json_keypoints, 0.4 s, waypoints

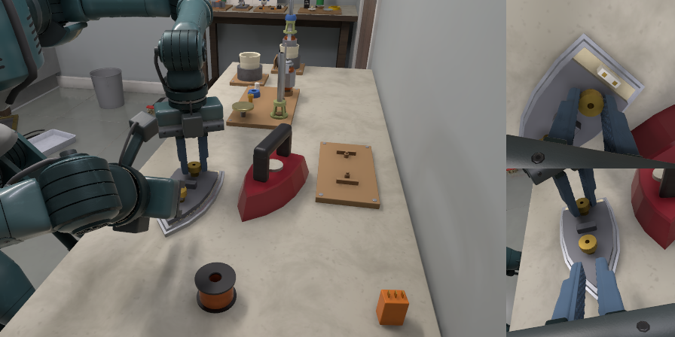R 445 -143 75, -1 82 -57, 100 2 0, 13. L 441 2 43, 1 0 -100, 89 46 1, 24. Base. Camera 663 -575 401, -16 84 -51, 98 19 0
{"right": {"points": [446.7, -241.9, 143.8, 428.8, -143.7, 75.2, 461.7, -143.2, 75.3]}, "left": {"points": [440.4, 1.8, 162.6, 460.5, 11.9, 42.7, 421.6, -8.4, 42.5]}, "base": [0.0, 0.0, 0.000]}

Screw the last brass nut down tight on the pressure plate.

{"right": {"points": [446.6, -240.5, 141.8, 428.8, -142.3, 73.2, 461.7, -141.8, 73.3]}, "left": {"points": [439.7, 1.1, 162.7, 465.6, 13.1, 43.0, 416.7, -9.6, 42.3]}}
